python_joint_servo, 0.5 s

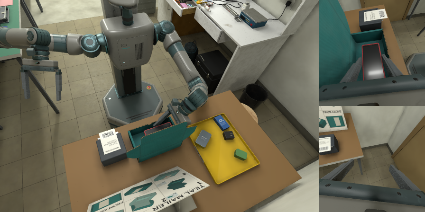R joints 60 108 -19 143 -90 90 65, 380 -514 199, 62 -29 -73, -41 -91 1, 128. L joints 70 9 -35 82 78 -100 149, 681 -55 78, 1 -64 -77, -100 -1 0, 70. Torso joints 473. Base. Camera 1040 -271 897, -50 28 -82, 39 92 7
right.servo_j([1.046, 1.882, -0.333, 2.490, -1.573, 1.565, 1.132])
right.gripper.move(0.128)
left.servo_j([1.215, 0.154, -0.613, 1.423, 1.365, -1.737, 2.609])
left.gripper.move(0.070)
torso.move(0.473)
base.move(0.000, 0.000, 0.000)

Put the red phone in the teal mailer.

right.servo_j([1.047, 1.883, -0.334, 2.490, -1.573, 1.565, 1.132])
left.servo_j([1.126, 0.168, -0.633, 1.445, 1.324, -1.686, 2.564])
left.gripper.move(0.084)
